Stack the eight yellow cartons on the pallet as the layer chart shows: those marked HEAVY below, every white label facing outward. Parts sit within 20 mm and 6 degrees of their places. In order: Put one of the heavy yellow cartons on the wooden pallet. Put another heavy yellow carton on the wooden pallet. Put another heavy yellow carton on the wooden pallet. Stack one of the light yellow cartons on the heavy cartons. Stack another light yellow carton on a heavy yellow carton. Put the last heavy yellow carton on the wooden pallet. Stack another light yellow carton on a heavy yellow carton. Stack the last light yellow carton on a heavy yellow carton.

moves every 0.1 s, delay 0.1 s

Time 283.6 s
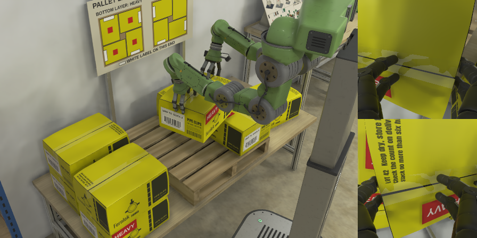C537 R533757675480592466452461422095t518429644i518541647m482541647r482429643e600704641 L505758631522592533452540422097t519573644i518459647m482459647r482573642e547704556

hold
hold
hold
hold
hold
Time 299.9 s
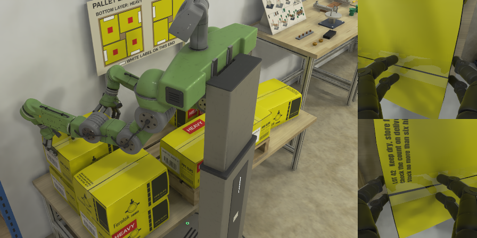C537 R405792633472592472434460436085t518439646i518541647m482541647r482439645e493746620 L365791593529592528434540436089t520564645i518459646m482459646r482564644e418732545

R494493494
R495489493 L507494507
R496484493e498492500 L508488507e500493502
R496478493e497486500 L508482507e500487503
R495472493e496481501 L507476507e499482503
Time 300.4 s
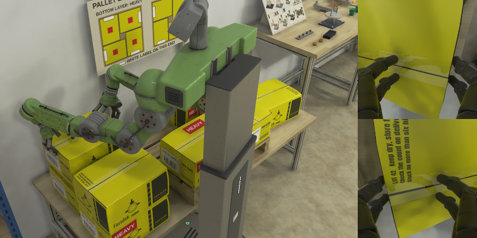C537 R405790633472592472434460436085t518439646i518541647m482541647r482439645e493744620 L365789593529592528434540436089t520564645i518459646m482459646r482564644e418730545

R494473493e496481501 L507477507e499481503
R494474494e496481501 L507479507e499481503
R495477494e497482500 L507481507e499482503
R495476493e497482500 L507481507e499482503
R495476493e497482500 L507480507e499482502
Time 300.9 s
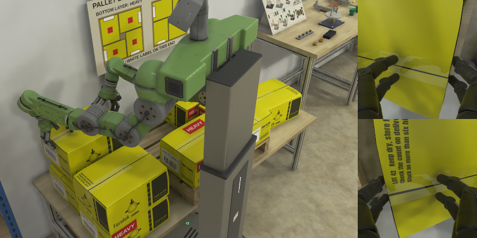C537 R405780633472592472434460436085t518439646i518541647m482541647r482439645e493734620 L365779593529592528434540436089t520564645i518459646m482459646r482564644e418721545

R495475493e497482500 L507479507e500482502
R495477493e497483500 L507480507e500483503
R495478493e497484500 L508482507e500484503
R495479493e497484500 L508483507e500484503
R495476493e497483500 L507481507e499483503
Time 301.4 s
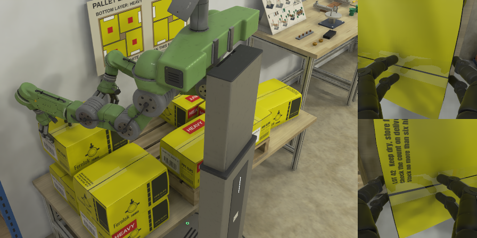C537 R405772633472592472434460436086t518439646i518541647m482541647r482439645e493726620 L365770593529592528434540436089t520564645i518459646m482459646r482565644e418712545

R495476493e497483500 L507481507e499483503
R495477493e497483500 L507482507e499483503
R496477493e497483500 L508481507e499483503
R496478493e497483500 L508482507e499483503
R495478494e497483501 L507481507e499483503
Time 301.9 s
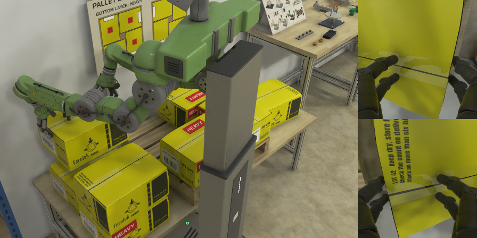C537 R405763633472592472434460436086t518439646i518541647m482541647r482439645e493718620 L365762593529592528434540436089t520564645i518459646m482459646r482565644e418704545

R495478494e496483501 L507482507e499483503
R495477493e496483501 L507481507e499483503
R495477493e497483500 L508481507e500483502
R496477493e497483500 L508481507e499483502
R496477493e497483500 L508481507e499483503
